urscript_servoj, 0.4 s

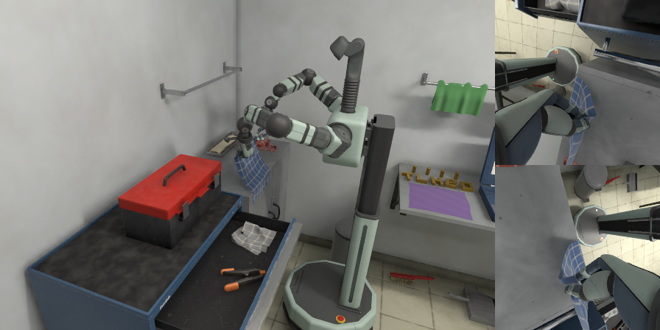R joints 124 29 65 108 53 -21 156, 501 -67 1083, 67 41 -62, -67 -3 -75, 0, tips 13 32 105, 18 41 105, 3 38 106, -11 39 102. L joints 125 47 62 108 57 -26 135, 507 168 1082, 65 -48 -59, 66 -2 75, 0, tips 13 -32 105, 18 -42 106, 3 -40 106, -10 -38 103. Torso joints 797. Base. Camera -22 1515 1734, 30 -85 -44, -94 -35 2
servoj([2.1686, 0.5141, 1.1320, 1.8820, 0.9281, -0.3666, 2.7201]) # right
rq_move(255) # right
set_thumb([0.013, 0.032, 0.105]) # right
set_index([0.018, 0.041, 0.105]) # right
set_middle([0.003, 0.038, 0.106]) # right
set_ring([-0.011, 0.039, 0.102]) # right
servoj([2.1766, 0.8269, 1.0850, 1.8795, 0.9948, -0.4484, 2.3640]) # left
rq_move(255) # left
set_thumb([0.013, -0.032, 0.105]) # left
set_index([0.018, -0.042, 0.106]) # left
set_middle([0.003, -0.040, 0.106]) # left
set_ring([-0.010, -0.038, 0.103]) # left
set_torso([0.797])
set_base([0.000, 0.000, 0.0000])

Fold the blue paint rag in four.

servoj([2.0883, 0.4527, 1.0877, 1.7390, 0.8961, -0.3736, 2.6726]) # right
set_thumb([0.014, 0.047, 0.100]) # right
set_index([0.017, 0.033, 0.102]) # right
set_middle([0.004, 0.034, 0.103]) # right
servoj([2.0912, 0.7455, 1.0469, 1.7218, 0.9469, -0.4753, 2.2933]) # left
set_thumb([0.014, -0.046, 0.101]) # left
set_index([0.017, -0.034, 0.102]) # left
set_middle([0.003, -0.034, 0.104]) # left
set_ring([-0.010, -0.038, 0.102]) # left
set_base([0.000, 0.000, 0.0001])
